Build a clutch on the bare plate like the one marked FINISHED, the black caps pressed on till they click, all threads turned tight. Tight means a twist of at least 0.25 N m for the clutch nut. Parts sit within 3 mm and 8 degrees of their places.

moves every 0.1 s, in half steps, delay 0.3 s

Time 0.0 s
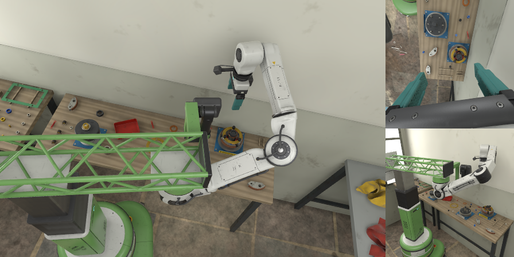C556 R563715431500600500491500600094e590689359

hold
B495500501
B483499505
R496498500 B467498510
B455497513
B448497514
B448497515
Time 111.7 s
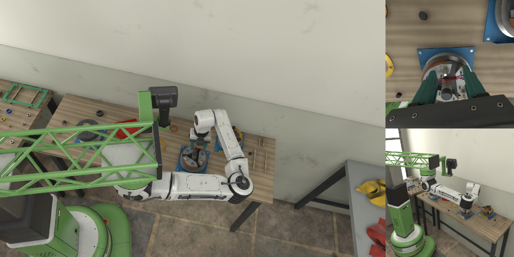C556 R538806423500600494600500494050e567745349

R498510500
R500498500
hold
hold
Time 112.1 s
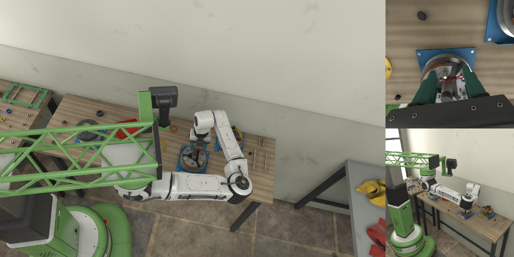C556 R538808423501600494600499494050e567745349

hold
hold
hold
R500496500
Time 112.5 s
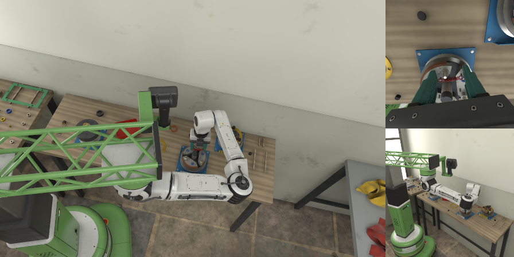C556 R538807423500600494600500494050e567745349

R500492500
R500492500
hold
hold
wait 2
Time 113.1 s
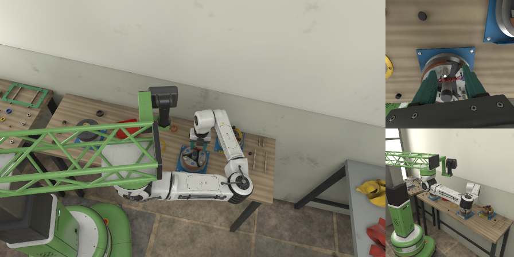C556 R538806423500600494600500494050e567745349

hold
R500500498
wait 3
R498500500500496500500
R498502500500490500500
R500506502502490500500
R500510500
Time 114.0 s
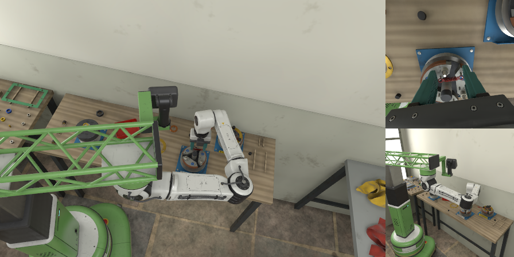C556 R538806423500600494600500495050e567745349

R500510500500498500500
R500508500
R500504502
R500504502
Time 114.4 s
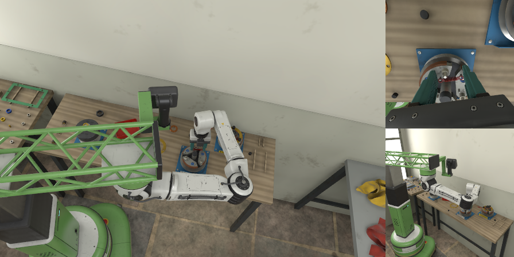C556 R538808423500600495600500500050e567745348

R497504504
hold
hold
hold
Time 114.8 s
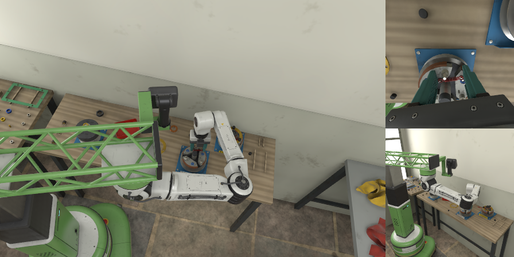C556 R538809423501600494600499500050e567745349

R500500500500500500500
hold
hold
hold
R500500500500500500511
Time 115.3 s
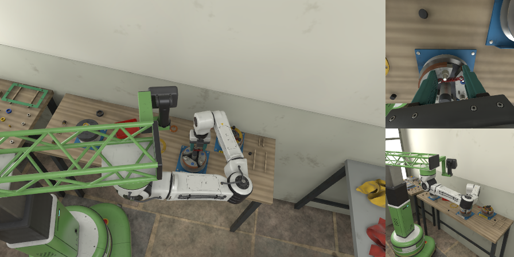C556 R538809423501600494600499500050e567745349

hold
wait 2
R498494502
R495478503502502502500
R486462512504508501500
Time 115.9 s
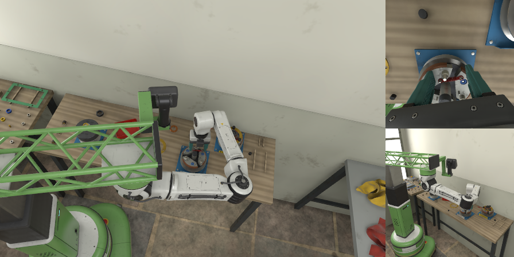C556 R538809423501600494600499500061e567745349

R459450531510524499500
R430450553514542498500
R412462564519554497500
R405478571519560495500
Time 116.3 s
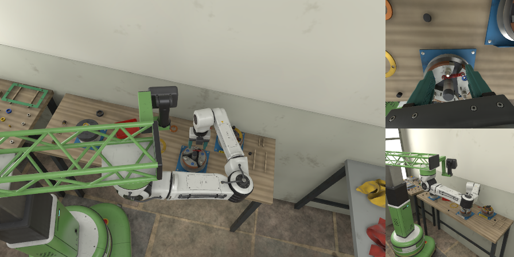C556 R532801427500600499599500488061e567743352

R403492573519562491500e471520607
R403500573520562489500e459522617
R405508571518564488500e446516626
R405514569516564486500e437490634
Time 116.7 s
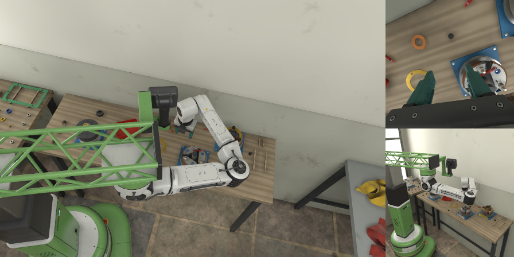C556 R515797440506599510588499453061e563745370

R408524568514562484500e422476638
R412532562513558482500e406472634
R422544554510552483500e401476617
R433550545508544487500e408484592
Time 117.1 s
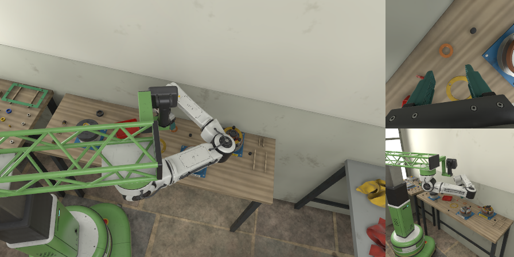C556 R496800455522596515559499419061e550744398

R458548528505528493500
R480538513503514496500
R495522503
hold
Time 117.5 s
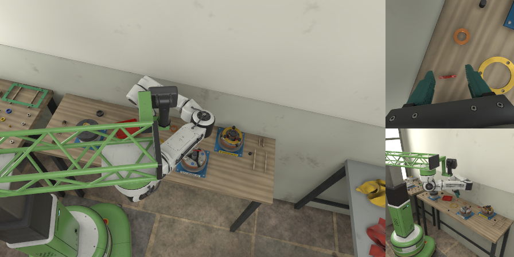C556 R482810465536593511531499405061e532742418

hold
R500502500
R498516500
R498532502
R498542502500498500500
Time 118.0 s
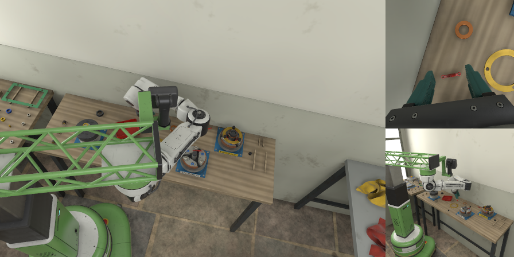C556 R481813465537592511529500404061e531743418

R500542502
R500532500
R500520500
R500508500
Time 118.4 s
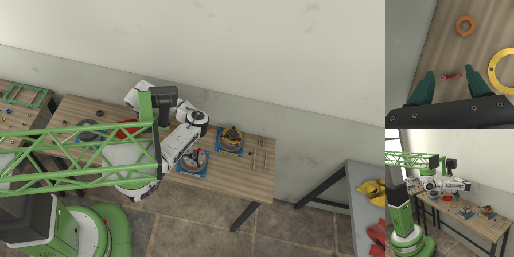C556 R481819466537592511530500405061e529747418

hold
hold
R500502498500500500485
hold
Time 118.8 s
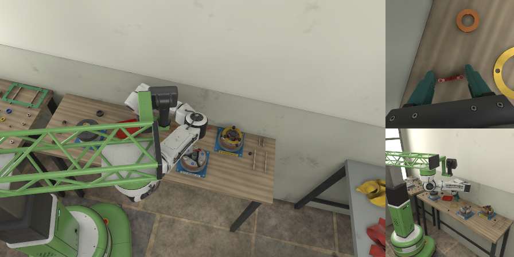C556 R481823466537592511530500405061e529749418

hold
hold
R500502500
hold
R502492498500500500495
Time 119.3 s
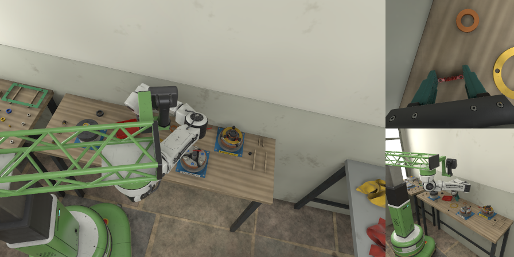C556 R481823465537592511530500405050e529749418

R505478495500502502500
R519460478499508504500
R543452455497518508500
R562452436496526512500
R571456427496530516500
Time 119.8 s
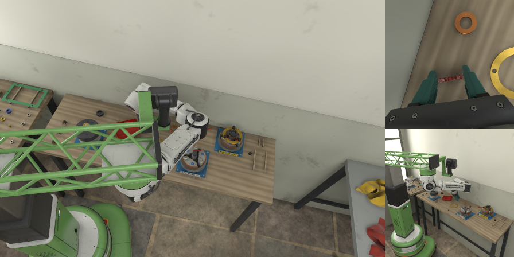C556 R483819464536593511528500404050e532747416

R574460421498530516500
R574462421498532516500
R574464421498532516500
R574468422500532516500
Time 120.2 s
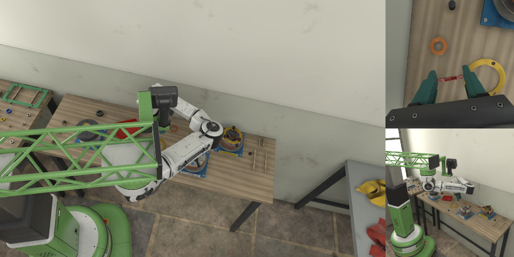C556 R497810449527596503508500400050e548745400

R576470422502532516500
R576472422502532516500
R576472422502532516500
R576474422502532516500
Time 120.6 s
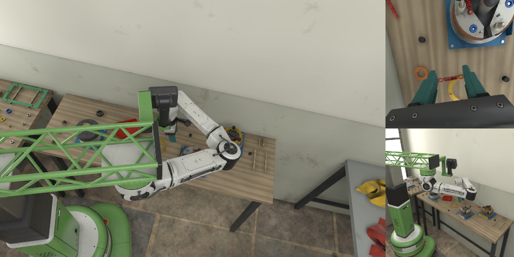C556 R512803433515599498485501401050e562745375

R576478422504532515500
R577484424506532515500
R568500431506528513500
R554524447505522511500
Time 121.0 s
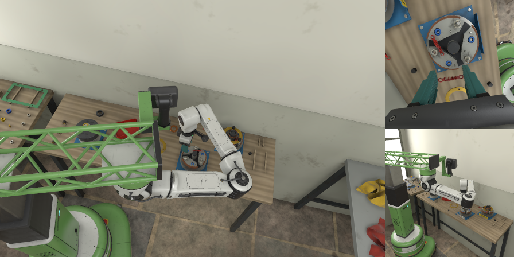C556 R528797416503600498462500407050e567745345

R533540466503514506500
R514544484e484534471
R503534496500502500500
hold
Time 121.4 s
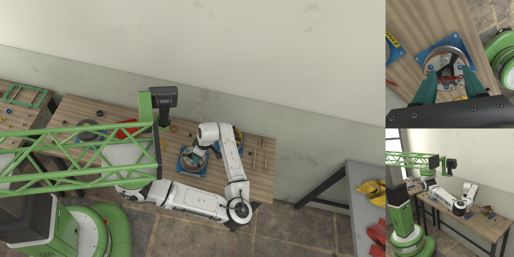C556 R540802404495600503447499415050e563749324

hold
hold
R500500502
R499502504500502498500
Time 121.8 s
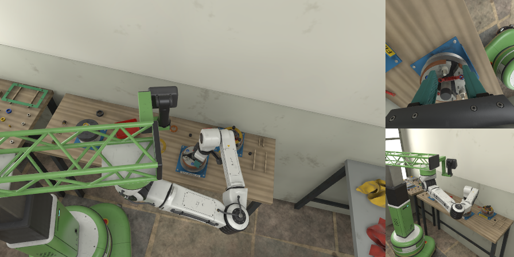C556 R540805404495600502447499415050e562753323

R499506504
R500508502
R500510500
R498512498
R498512498
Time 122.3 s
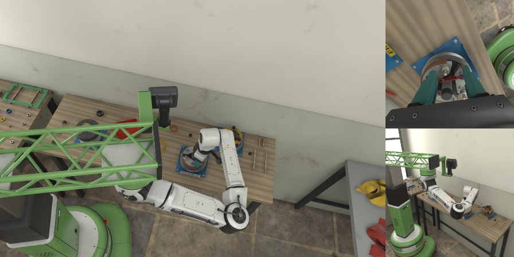C556 R540806405496600503446500416050e562753323

R500506500
R502502500
R502502500
R502502498
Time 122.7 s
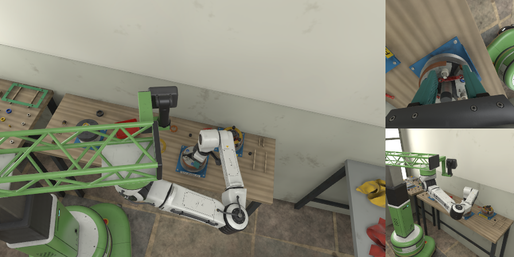C556 R540809405496600502446500416050e562754323

hold
hold
R500500500500502500510
R500500500500502500507
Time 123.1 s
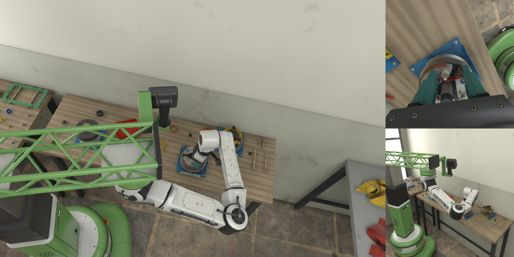C556 R541809405496600503446500416050e562754322

hold
hold
hold
hold
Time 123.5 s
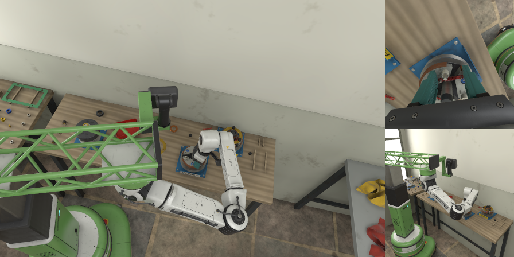C556 R541809405496600503446500416050e562754322

hold
R500486500
R502466502
R505446525504510503500
R510432556505524507500
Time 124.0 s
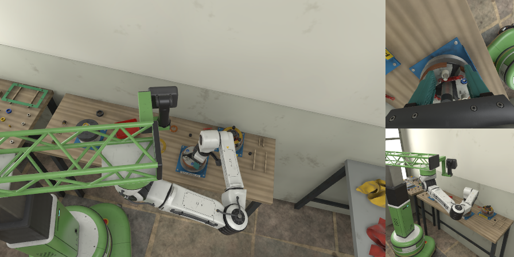C556 R541809404496600503445500416057e562754322

R516442589509538511500
R521464612512548514500
R525490623514554512500
R527508625517556510500
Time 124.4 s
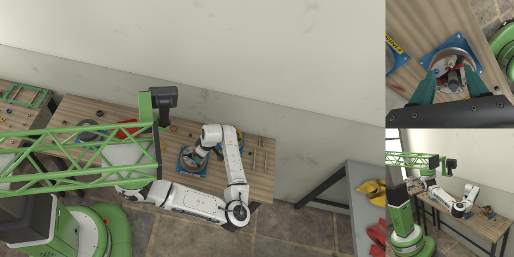C556 R542797412493600506436500423057e565750331

R527526625517554508500
R527540621517554508500
R525552611517548506500
R523564594516542502500
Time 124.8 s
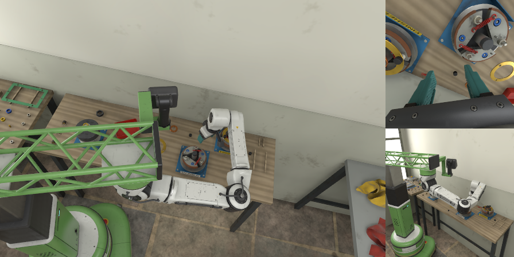C556 R547796438489597520412500452057e565754347

R517564567512530500500
R509556536508516499500
R504538513504506499500
hold
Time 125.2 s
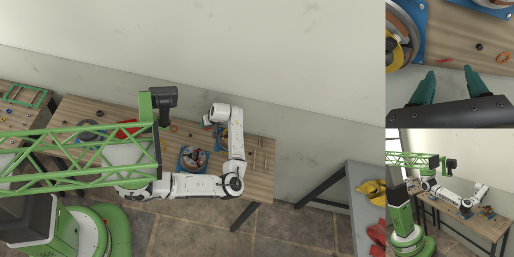C556 R552807459494594533401499483057e561761359

hold
hold
R502516502
R501532506500502500500
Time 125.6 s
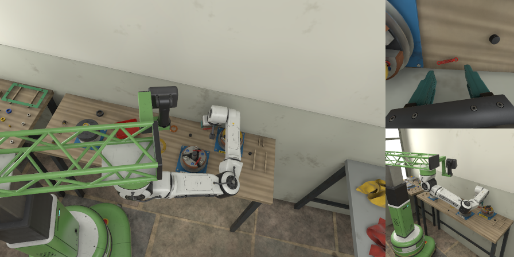C556 R553813462496594535401500487057e560764359

R501542510
R501538510
R501530506
R501518504
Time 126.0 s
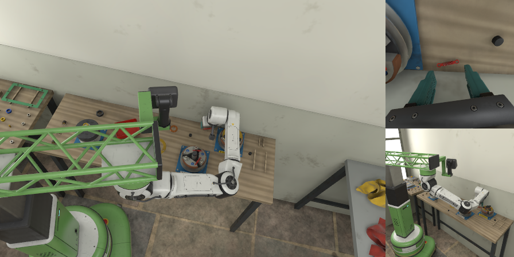C556 R553819463496593535401500488057e558766360

R502508502
R500502500
hold
hold
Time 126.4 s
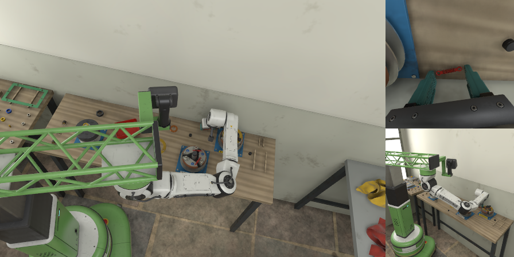C556 R554823464496593535401500488057e557768361

R500502500500500500489
hold
hold
hold
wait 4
